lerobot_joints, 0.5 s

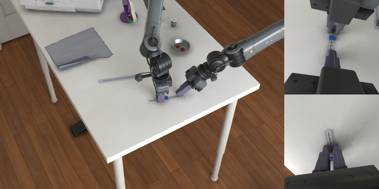R joints 32 -6 -39 41 -37 -64 -69, 486 5 12, 1 1 -100, -65 -76 -1, 13. L joints -3 21 -40 86 -9 -25 15, 417 58 20, 53 -44 -73, -64 -77 0, 0. Torso joints 786. Base. Camera 1391 640 1363, -50 -40 -77, -61 79 -2
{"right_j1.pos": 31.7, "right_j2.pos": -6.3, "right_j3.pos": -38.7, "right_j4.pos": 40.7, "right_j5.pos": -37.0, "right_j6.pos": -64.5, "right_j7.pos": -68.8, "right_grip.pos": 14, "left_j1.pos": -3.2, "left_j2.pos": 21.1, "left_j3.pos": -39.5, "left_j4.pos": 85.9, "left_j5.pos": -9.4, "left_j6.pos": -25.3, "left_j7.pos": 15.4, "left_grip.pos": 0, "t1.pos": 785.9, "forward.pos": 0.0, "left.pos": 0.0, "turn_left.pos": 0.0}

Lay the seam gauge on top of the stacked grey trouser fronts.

{"right_j1.pos": 27.0, "right_j2.pos": -2.4, "right_j3.pos": -32.0, "right_j4.pos": 53.0, "right_j5.pos": -44.1, "right_j6.pos": -72.3, "right_j7.pos": -67.6, "right_grip.pos": 10, "left_j1.pos": -6.3, "left_j2.pos": 29.1, "left_j3.pos": -33.7, "left_j4.pos": 100.5, "left_j5.pos": -17.0, "left_j6.pos": -31.4, "left_j7.pos": 22.7, "left_grip.pos": 0, "t1.pos": 786.8, "forward.pos": -0.1, "left.pos": -0.1, "turn_left.pos": 0.0}
